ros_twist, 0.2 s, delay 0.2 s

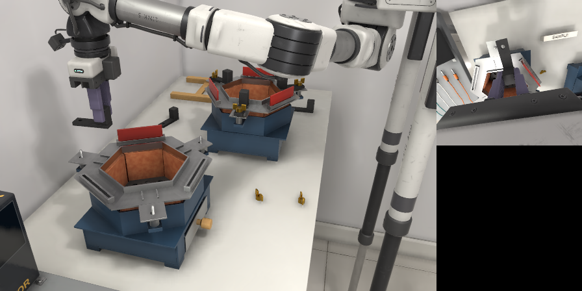R 736 335 1025, 0 0 -100, 7 -100 0, 21. Base. Camera 306 975 1369, 25 -83 -50, -96 -28 0

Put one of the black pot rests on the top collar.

twist: {linear: {x: -0.004, y: 0.018, z: -0.063}, angular: {x: 0.01, y: 0.00, z: -0.06}}
gripper: {position: 0.000}
cmd_vel: {linear: {x: 0.000, y: 0.000}, angular: {z: 0.00}}
